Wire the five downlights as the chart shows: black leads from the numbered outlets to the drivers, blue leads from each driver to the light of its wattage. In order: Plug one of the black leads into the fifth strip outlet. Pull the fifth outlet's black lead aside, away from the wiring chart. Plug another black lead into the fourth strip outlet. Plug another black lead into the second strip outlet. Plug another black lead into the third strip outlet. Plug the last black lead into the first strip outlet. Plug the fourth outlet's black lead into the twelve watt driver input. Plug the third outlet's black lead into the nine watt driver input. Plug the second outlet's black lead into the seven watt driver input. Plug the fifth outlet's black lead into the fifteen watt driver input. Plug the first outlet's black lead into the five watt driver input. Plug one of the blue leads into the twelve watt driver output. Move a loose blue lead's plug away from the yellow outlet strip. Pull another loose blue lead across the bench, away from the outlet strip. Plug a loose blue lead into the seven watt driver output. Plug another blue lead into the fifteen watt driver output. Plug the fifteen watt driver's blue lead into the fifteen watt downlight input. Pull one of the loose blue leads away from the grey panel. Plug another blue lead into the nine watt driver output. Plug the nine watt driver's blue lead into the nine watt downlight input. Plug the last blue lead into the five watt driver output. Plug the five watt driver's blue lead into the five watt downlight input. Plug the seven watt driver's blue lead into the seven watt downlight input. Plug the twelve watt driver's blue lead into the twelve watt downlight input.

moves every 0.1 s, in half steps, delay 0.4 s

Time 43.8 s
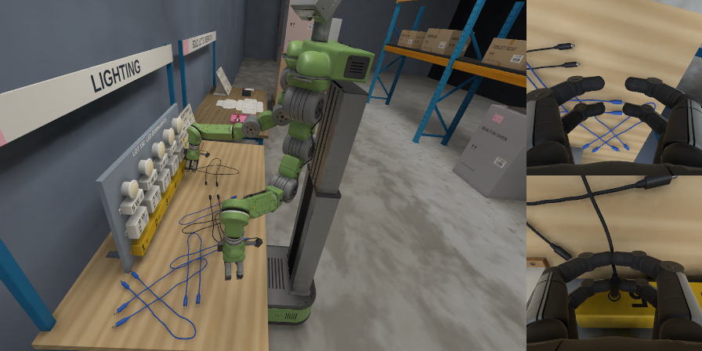C532 R414697560486599500504500400000t519492632i518504632m482511629r482489630e498619555 L491678380500600500517500401022t518519630i518481631m482481631r482519631e532634442

R474486502
R480488502
R483488502
R486490502m500478486
R490492501
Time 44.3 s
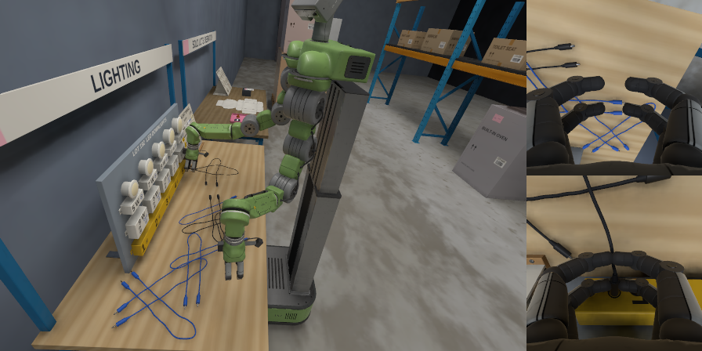C532 R412697560487599499504500400000t519492632i518504632m482511629r482489630e495618555 L491678380500600500517500401022t518519630i518481631m482481631r482519631e532634442

R496494501
R499494501t500518486
R501496501
hold
hold
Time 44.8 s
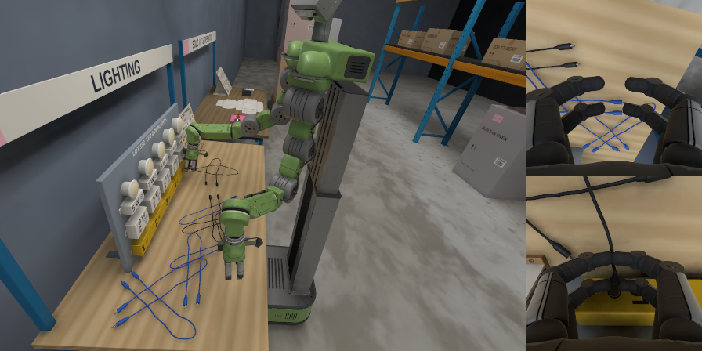C532 R413697560486599500504500400000t519492632i518504632m482511629r482489630e496618555 L491678380500600500517500401022t518519630i518481631m482481631r482519631e532633442

R500498500t500517486i500476481
R500500500t500511490i500484487m500485491r500515490
Rt500498496i500501495m500497497r500503497
Rt500489499i500513499m500507501r500493500
Rt500488499i500515499m500508501r500492500
Ri500514502m500509502r500491501
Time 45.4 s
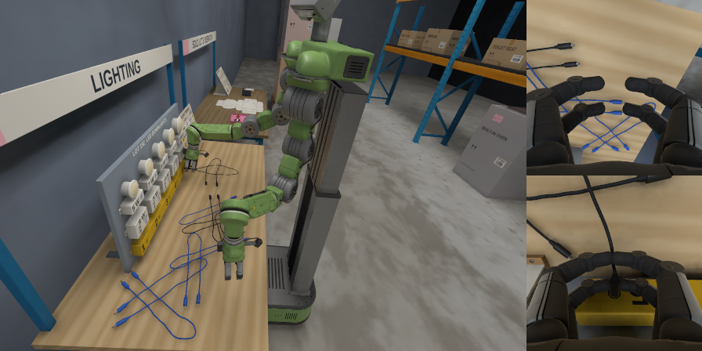C532 R413697560486599500504500400000t519493633i518505632m482511630r482489630e497618555 L491678380500600500517500401022t518519630i518481631m482481631r482519631e532634442

Rt500496500i500507501m500505501r500495501
Rm500501501r500499501
R504492502t500501500m500499500
R510484502r500501500
R528484501500496500500
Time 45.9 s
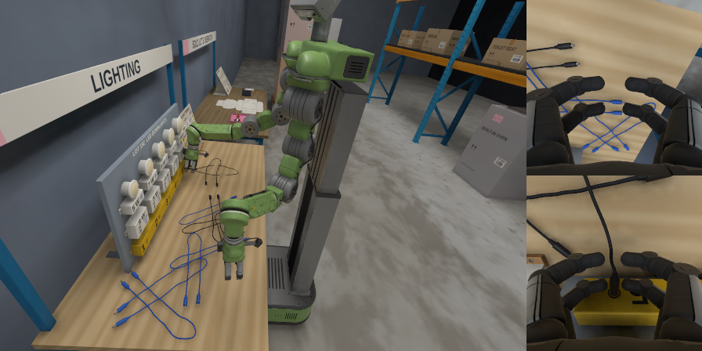C532 R412697560486599500504500400020t519481631i518517630m482518630r482482630e496618555 L491678380500600500517500401022t518519630i518481631m482481631r482519631e532634442

R551486502500494497500
R578482505500492494500
R592478511500488492500
R589480532501482486500
R574484557504474480500
